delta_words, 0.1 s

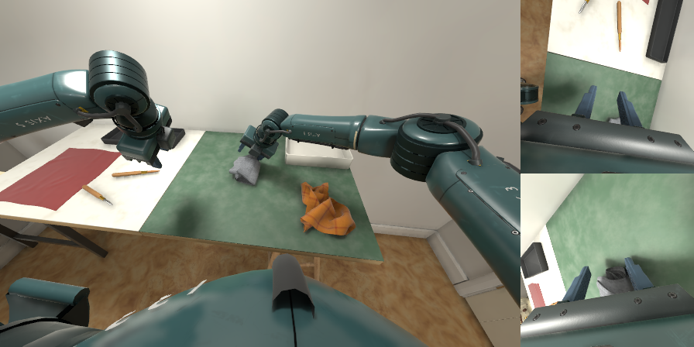R -40 392 507, -39 81 44, 84 51 -18, 62. L -242 261 331, -27 88 40, 15 -37 92, 38. Base. Camera 1174, 0 70 72, 100 0 0

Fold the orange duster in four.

R right 12 up 19 away 10 tipaway 2 cw 1 L right 4 down 3 B500500500
